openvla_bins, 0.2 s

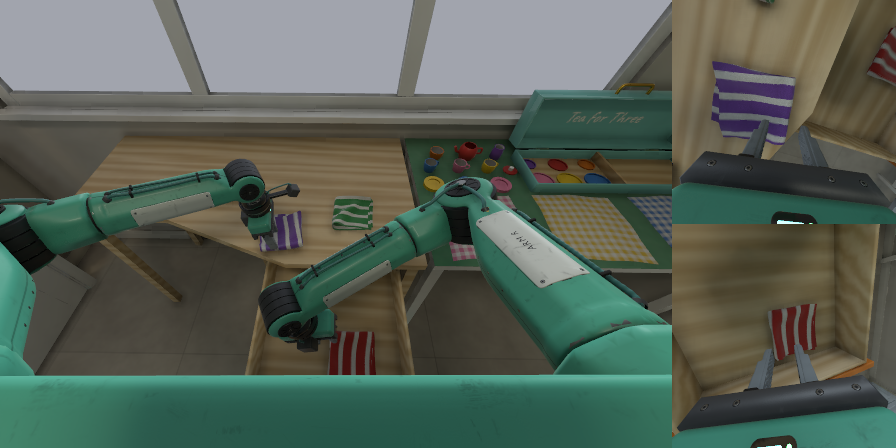R -25 265 623, 32 57 76, 95 -20 -25, 30. L -170 35 725, 10 60 79, 13 78 -61, 44. Base. Head 0 52. Camera 1395, 0 -61 -79

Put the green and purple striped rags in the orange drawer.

129 125 128 128 126 129 70 128 128 128 128 128 128 103 128 128 128 128 128
